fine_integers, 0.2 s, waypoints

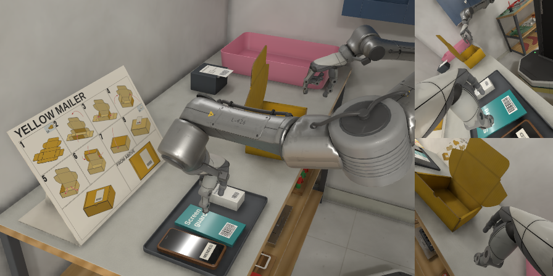R 531 -273 878, 12 6 -99, 89 43 14, 34, tips 13 16 134, 16 86 135, 7 47 80, -11 43 71. L 563 411 872, 0 -2 -100, -2 100 -2, 34, tips 13 -16 134, 17 -85 135, 7 -47 80, -11 -43 71. Base. Camera 210 1111 1512, 40 -75 -52, -88 -48 2
53053,-27321,87822,16343,25945,1824,3414,1290,1600,13405,1638,8556,13522,690,4712,8038,-1058,4336,7132,56344,41057,87218,300,-31382,309,3396,1291,-1595,13389,1651,-8514,13508,671,-4707,7997,-1054,-4332,7115,0,0,0

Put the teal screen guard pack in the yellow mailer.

53064,-27322,87750,16338,25947,1821,3427,1272,1613,13404,1616,8484,13520,689,4711,8027,-1056,4336,7142,56354,41070,87196,303,-31379,311,3805,1241,-1195,13489,1751,-9064,13658,621,-4757,8797,-1054,-4282,7420,3,3,0
